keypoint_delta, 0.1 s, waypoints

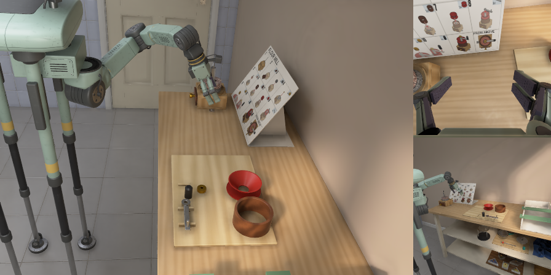R 86 674 1280, 49 87 3, 0 4 -100, 115. Base. Camera 1710, 5 57 82, 100 -8 0

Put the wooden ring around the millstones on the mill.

R526517408525499484478502478 B500500500
